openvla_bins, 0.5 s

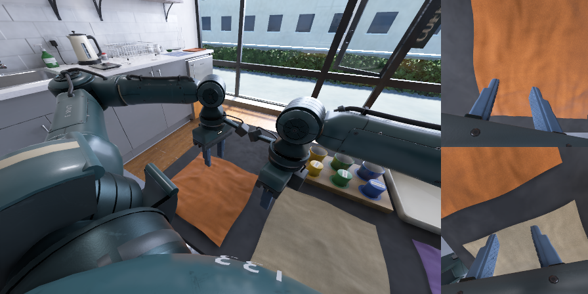R 124 120 367, -1 78 63, 68 -46 57, 47. L -20 34 473, 0 78 63, -69 46 -57, 45. Base. Head 43 39. Camera 1191, 0 -77 -63

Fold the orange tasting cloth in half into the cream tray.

128 128 128 128 128 128 109 128 128 128 128 128 128 104 130 138 168 128 128
